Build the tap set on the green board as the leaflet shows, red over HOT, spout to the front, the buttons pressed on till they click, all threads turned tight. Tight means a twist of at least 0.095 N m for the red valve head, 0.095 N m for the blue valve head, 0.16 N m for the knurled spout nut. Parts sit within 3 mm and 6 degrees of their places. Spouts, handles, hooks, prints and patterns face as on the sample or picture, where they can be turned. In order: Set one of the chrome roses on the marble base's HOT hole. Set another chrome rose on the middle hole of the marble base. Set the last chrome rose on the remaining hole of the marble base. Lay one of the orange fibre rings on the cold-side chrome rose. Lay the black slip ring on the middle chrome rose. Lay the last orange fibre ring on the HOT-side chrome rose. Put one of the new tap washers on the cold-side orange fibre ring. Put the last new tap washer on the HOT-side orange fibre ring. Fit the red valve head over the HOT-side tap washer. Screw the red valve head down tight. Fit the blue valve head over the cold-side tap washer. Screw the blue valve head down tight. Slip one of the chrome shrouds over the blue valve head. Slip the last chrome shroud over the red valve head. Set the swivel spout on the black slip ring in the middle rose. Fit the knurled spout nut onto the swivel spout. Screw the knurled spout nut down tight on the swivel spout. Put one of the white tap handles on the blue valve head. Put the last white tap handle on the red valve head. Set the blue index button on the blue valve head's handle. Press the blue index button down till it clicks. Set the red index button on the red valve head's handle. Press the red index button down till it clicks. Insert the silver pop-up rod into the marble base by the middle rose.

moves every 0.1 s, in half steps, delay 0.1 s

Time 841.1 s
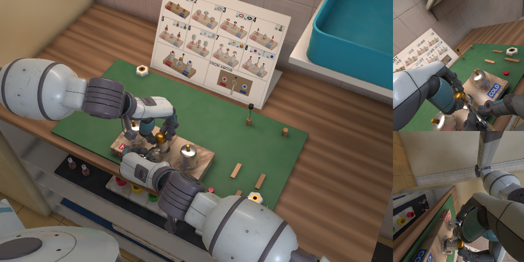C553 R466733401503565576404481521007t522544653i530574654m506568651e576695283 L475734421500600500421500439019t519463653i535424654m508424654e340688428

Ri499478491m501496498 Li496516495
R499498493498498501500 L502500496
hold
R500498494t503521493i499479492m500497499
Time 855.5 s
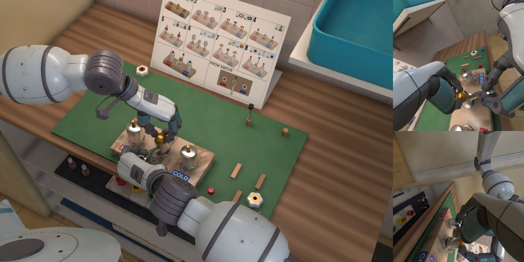C553 R465733401513565575408480533007t521541653i529571654m506567651e573712286 L475734422500600500400500502013t514460652i532422655m509431652e335689425

Ri500483493m500497499 Lt508480494
R499496498t504525492 L499498496498502501500t509479493
R502496496501492502500 L500498497498506501500t509478493i497521492m500501500
R508496494500482500500 L500498497500510500500
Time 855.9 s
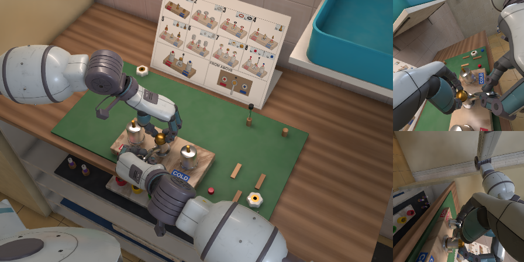C553 R465733401512565575407480532007t521542653i529571654m506568651e573711285 L475734422500600500400500503013t514460652i533422655m509430652e336689426

R512498490500476500500t503522493 Lt509477492
R517498489500476500500t503520493 Lt509476492
R517498489500476500500t502518494i500482493e516398476
R517498489498478501500t502516494i500482493m501497498e508380485 Li498522492m500499501
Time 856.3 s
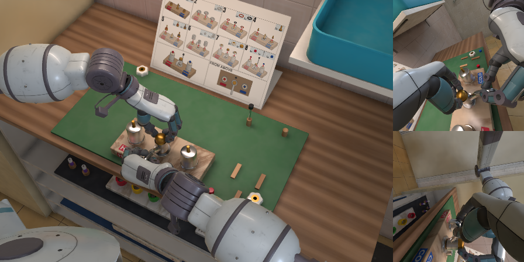C553 R467733400501565576403481518007t522544653i529574655m506568652e577695281 L475734422500600500400500507013t516460652i532422655m509431652e336689426

R512496493t502516495m501497499e504412492
Rt501515495i499483493
R502498493500498500500t501517495i499481493 L500498494500502500500
Lt506477493
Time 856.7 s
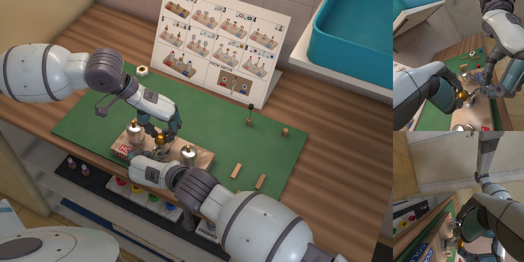C553 R469733400495565576403480511007t522543653i530574655m507568652e578686280 L475734422500600500400500506013t518460652i533421655m509431652e336689426

hold
R499498496
R492498496497508500500t501516495i499484494m500498499 L500498494500510500500
R486498499498516501500t501515495 L500498497500520500500t506478493i498521492m500498501
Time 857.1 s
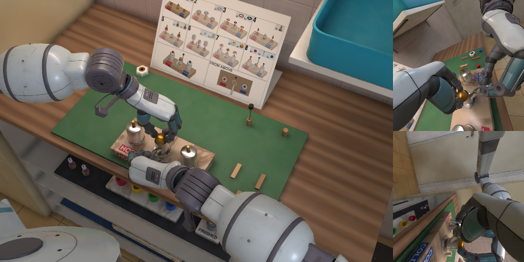C553 R469733400496565576403480511007t522543653i530573655m507568652e578688280 L475734422501600500400501507014t518461653i533421655m509431653e336689426

R483498501500522500500t501515495i499485494 L500500497498524501500
R480498504500522500500t502515495i500487494m500499499 L500498494498522501500t507479494i498519494m499505497
R478496505501522502500i500488495 L499498496500516500500t506479493
R480496507501520502500 L498498494500510500500
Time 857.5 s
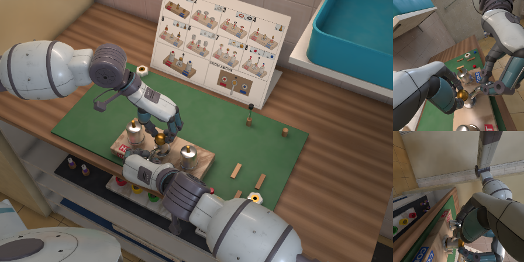C553 R466733400507566575405481526008t521541653i529570654m507567651e575707284 L475734422500600500402500521014t519461653i533422655m509432652e338689427

R485496504503514500500t503522493i499486495m500498499 L498500494500506500500
Rt504525492i499484494m500499500 Lt505479493i497520493m500499500
R494496500
Rt504524492i500484493
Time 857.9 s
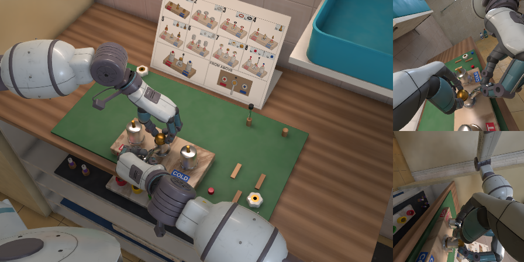C553 R465733401513565575408480534007t521542653i529571654m507568651e573712286 L475734422501600500403500524012t519461652i533421655m508434650e338689427

Rt503522492i500484493 L499498496t506478493m500501499
Rt503520494i500485494
R496496498500498500500t503519494 L499498496500504500500t507477492i498521492m500502499
R499496496500494500500i500486494 L499498496500516500500
